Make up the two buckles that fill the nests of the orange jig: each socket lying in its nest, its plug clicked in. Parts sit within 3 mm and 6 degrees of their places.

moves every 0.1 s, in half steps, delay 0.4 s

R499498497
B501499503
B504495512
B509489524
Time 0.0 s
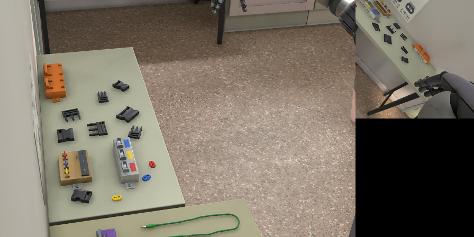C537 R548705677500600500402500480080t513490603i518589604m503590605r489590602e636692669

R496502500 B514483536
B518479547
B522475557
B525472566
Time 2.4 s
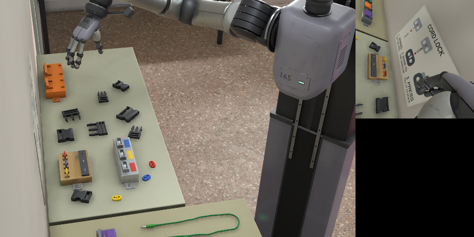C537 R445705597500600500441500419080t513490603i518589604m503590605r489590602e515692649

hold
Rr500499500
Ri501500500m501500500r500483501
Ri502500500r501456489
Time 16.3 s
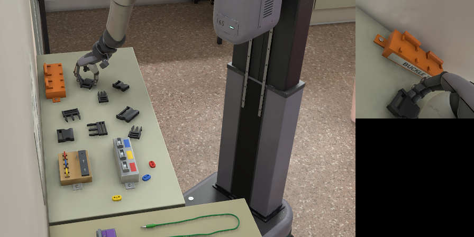C537 R434760652500600500404500529033t513515605i520560605m506560605r492536547e479651621

R503460499499494502500m499504500r500499505
R503452499500486500500r500499504
R503452499500472500500r500499504
R503458499500458500500e492458535
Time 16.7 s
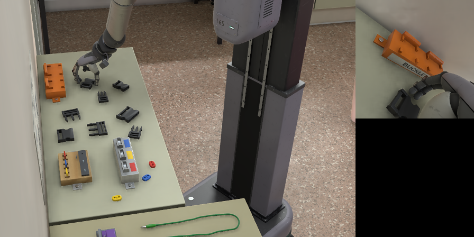C537 R434759652500600500404500529050t513508605i520570606m506570605r492535550e479650621

R502472501500436500500r500500501
R501484498500414500500
R501494498500390500500
R503498499500374500500e444506576
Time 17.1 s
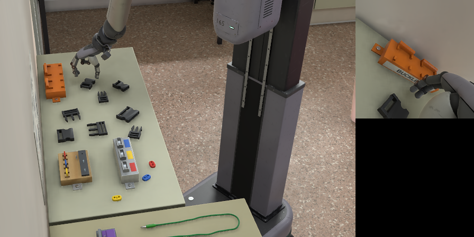C537 R434752652500600500402500519054t513506605i520573605m505572605r492534555e480643624

R503500499499362502500
R504500500498358499500e456530550
R507500500498358499500
R506498502501358498500
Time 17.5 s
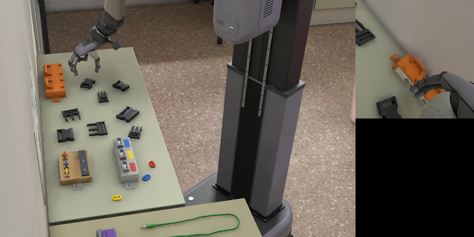C537 R434749652500600501405500470054t513506605i520573605m505572605r492534555e474639633

R508498503501358498500
R506498502501356498500
R506500502501356498500
R503500502501358498500
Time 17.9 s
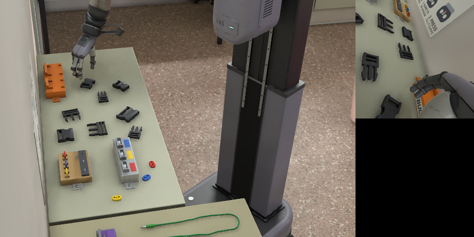C537 R434750652499600499456499410054t513506605i520573605m505572605r492534555e466643642

R503500502501362498500
R502498501500370500500
R503498499500388500500
R503498499500410500500
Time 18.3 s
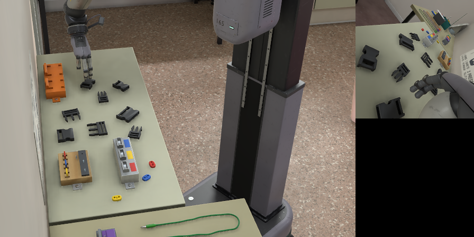C537 R434750652500600499536500407054t513506605i520573605m505572605r492534555e463651642

R503498499500444500500
hold
hold
hold
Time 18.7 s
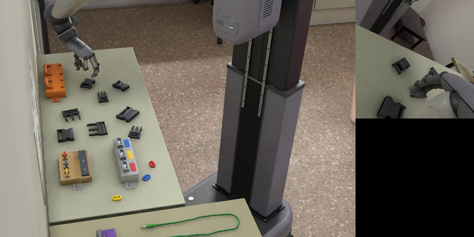C537 R434750652500600500589500454054t513506605i520573605m505572605r492534555e463659637

hold
R507518500502498501500t500504500i500496500m500496500
R510538499502496501500t500505500m500495500
R510552499t500505500i500496500m500495500
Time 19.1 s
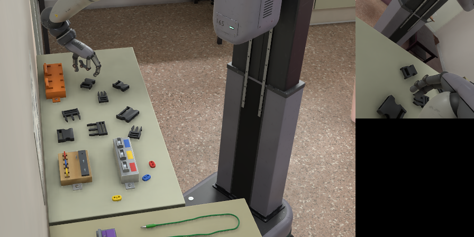C537 R434750652500600500596499471054t513506605i520573605m505572605r492534555e464661635

R507552500t500505500i500495500m500495500
R504540500t500504500i500495500m500495500
R503526499t500504500i500495500m500495500
Rt500504500i500495500m500495500
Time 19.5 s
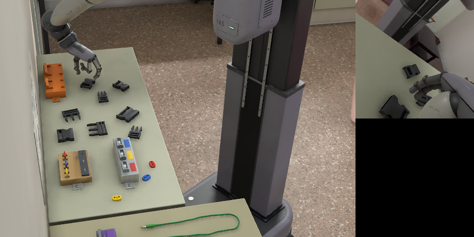C537 R435753652500600500596500472047t513509605i520569605m505569605r492534555e464662634

Rt500504500i500495500m500495500
Rt500504500i500494500m500495500
Rt500499500i500494500m501500500
Rt500504499i500498499m500498499
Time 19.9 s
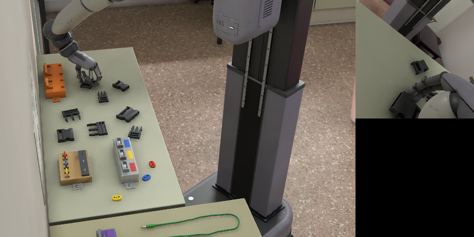C537 R435760652500600500596500472036t513514605i520564606m505562605r492534555e463668635

Rt500512498i499497499m500496498r500500498
Rt501519496i499494498m499493497
Rt502518496i499492498m500492497r500500497
Rt502518496i499491498m500491498
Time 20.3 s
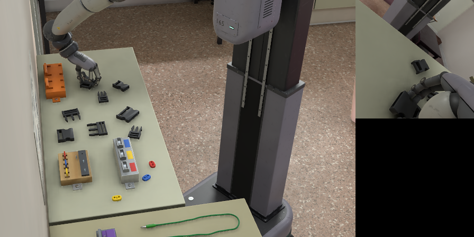C537 R435760652500600500596500472032t513514605i520559606m506560606r492534555e463668635

Rr500500498
R500490500500502500500r500500498
R498474499500506500500r500500498
R492458495500514500500
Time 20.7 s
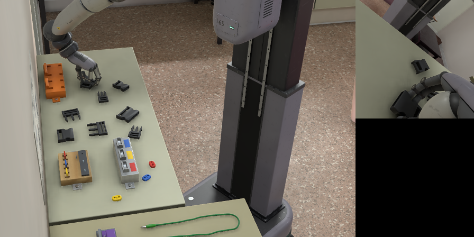C537 R435760652500600500596500472029t513517604i520559605m505559605r492534553e463668635

R485450490500526500500r500500498
R475450486500536500500
R469458485500544500500
R468466484500548500500t501518496r500501499
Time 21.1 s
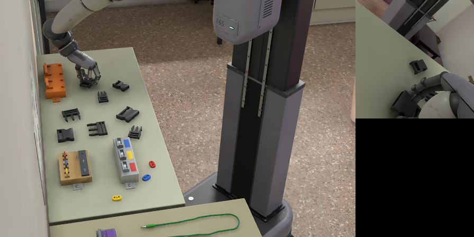C537 R435758652500600500596500471029t513517604i520559605m506559605r492534550e463667635

R468474484500548500500
R468480484500548500500
R466484483500548500500
R466486483500548500500m499491497r500501499
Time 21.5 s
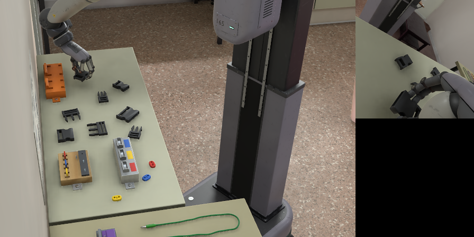C537 R430751650500600500588500452029t513517604i520559605m506559605r492534549e463662637

R466490483500548500500
R466492483499550502500
R466496483499550502500
R464498482499548502500
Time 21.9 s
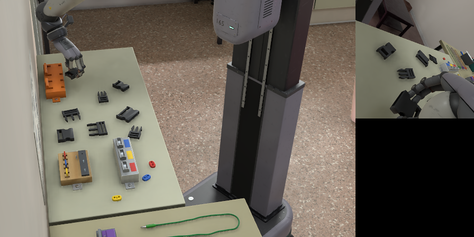C537 R425748647501600500571500430029t513517604i520559605m506559605r492535548e461661640

R464502482500548500500
R468508484500542500500
R473514487500536500500
R480516490500524500500
